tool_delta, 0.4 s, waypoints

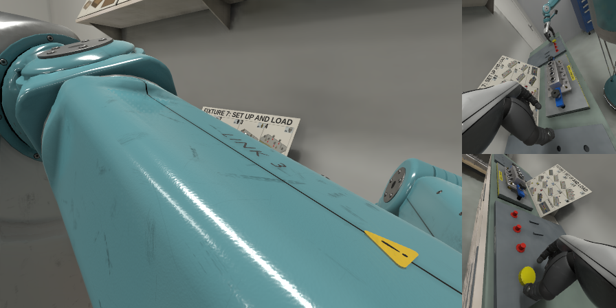R 185 299 350, 0 100 1, -1 -1 100, 31, tips 15 15 124, 15 79 126, 7 43 74. L -331 176 856, 0 100 0, -96 0 27, 30, tips 15 -16 124, 15 -78 125, 7 -44 74. Base. Camera 355, 1 25 97, 100 -4 0

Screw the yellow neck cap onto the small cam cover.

R503496503501500497501t500500501i500501500m500500500 L497507505501500484499t500500500i499500500m500500500 B500500500
